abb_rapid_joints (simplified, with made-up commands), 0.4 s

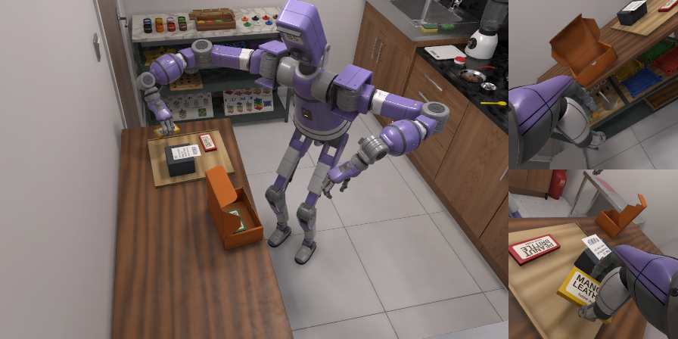R joints 124 73 -110 65 135 -79 -92, 471 -451 955, 0 -1 -100, 24 97 -1, 51, tips 16 12 125, 21 78 126, 4 78 125, -13 77 121. L joints 106 103 -81 128 102 -52 -19, 368 331 993, 0 0 -100, -77 64 0, 40, tips 15 -19 124, 21 -74 126, 4 -75 126, -13 -75 122. Torso joints 427. Base. Camera 1377 713 2030, -59 -44 -67, -61 79 2
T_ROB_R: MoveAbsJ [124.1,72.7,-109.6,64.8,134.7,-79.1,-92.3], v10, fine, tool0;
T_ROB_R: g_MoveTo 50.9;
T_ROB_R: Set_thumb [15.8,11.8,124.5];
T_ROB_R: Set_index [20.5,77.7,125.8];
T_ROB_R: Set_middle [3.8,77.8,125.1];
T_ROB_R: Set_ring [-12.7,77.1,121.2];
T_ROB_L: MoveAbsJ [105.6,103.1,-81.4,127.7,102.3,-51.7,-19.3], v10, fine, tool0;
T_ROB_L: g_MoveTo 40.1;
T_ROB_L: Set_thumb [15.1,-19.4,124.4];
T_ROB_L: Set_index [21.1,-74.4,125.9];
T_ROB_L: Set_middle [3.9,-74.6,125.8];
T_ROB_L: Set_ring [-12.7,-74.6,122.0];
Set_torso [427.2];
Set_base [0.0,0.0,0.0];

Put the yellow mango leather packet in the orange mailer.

T_ROB_R: MoveAbsJ [127.3,81.8,-108.6,89.9,124.0,-61.3,-62.0], v300, fine, tool0;
T_ROB_R: g_MoveTo 36.4;
T_ROB_R: Set_thumb [15.7,26.1,123.3];
T_ROB_R: Set_index [20.3,69.9,125.0];
T_ROB_R: Set_middle [4.1,73.4,124.5];
T_ROB_R: Set_ring [-12.6,75.1,120.8];
T_ROB_L: Set_thumb [15.2,-19.5,124.4];
T_ROB_L: Set_index [21.2,-74.2,125.9];
T_ROB_L: Set_middle [3.9,-75.0,125.8];
